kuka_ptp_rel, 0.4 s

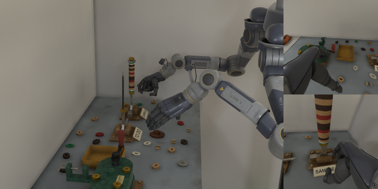R joints 70 48 -82 86 43 -47 51, 583 -304 105, 23 44 -87, 88 -47 -1, 25, tips 16 19 107, 16 74 108, 6 44 74, -10 41 66, -21 39 60. L joints 87 51 -86 126 38 -72 69, 453 248 221, 25 -43 -87, -87 -50 0, 96, tips 15 12 123, 21 -106 124, 4 -106 125, -13 -107 122, -28 -104 102. Torso joints 609. Base. Camera 369 1529 782, 12 -93 -34, -99 -13 1

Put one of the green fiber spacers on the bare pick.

R: PTP_REL {A1 -2.42, A2 2.94, A3 1.42, A4 -18.56, A5 14.35, A6 10.23, A7 -15.18}
R: GRIP(25.4)
L: PTP_REL {A1 -0.09, A2 0.10, A3 0.17, A4 0.04, A5 0.13, A6 -0.11, A7 0.05}
